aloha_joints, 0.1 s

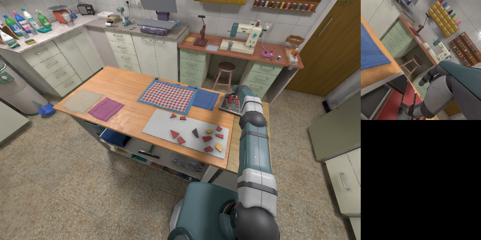R joints -3 79 34 16 -9, 898 51 57, 25 -8 -97, 96 17 23, 35, tips 15 10 124, 15 77 125, 6 43 69. Torso joints 709. Base. Head 19 53. Camera 10 198 772, 57 20 -80, 33 -94 0
[-0.050, 1.382, 0.593, 0.281, -0.154, 0.36, 0.015, 0.010, 0.124, 0.015, 0.077, 0.125, 0.006, 0.043, 0.069, 0.709, 0.000, 0.000, 0.000, 0.337, 0.926]

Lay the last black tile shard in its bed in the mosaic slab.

[-0.050, 1.357, 0.608, 0.292, -0.154, 0.36, 0.015, 0.012, 0.124, 0.015, 0.080, 0.125, 0.006, 0.043, 0.073, 0.708, 0.000, 0.000, 0.000, 0.337, 0.926]
